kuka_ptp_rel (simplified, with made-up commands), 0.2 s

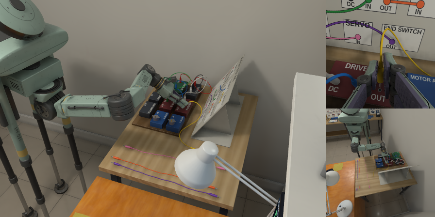R joints -7 104 -96 110 -130 87 100, 631 479 89, 73 28 -62, 37 -93 2, 8. Torso joints 581. Base. Camera 1243 -664 1059, -43 66 -61, 84 54 0

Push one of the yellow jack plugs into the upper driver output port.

PTP_REL {A1 -0.22, A2 -0.59, A3 -0.79, A4 0.30, A5 -1.04, A6 0.04, A7 0.80}
GRIP(0.0)
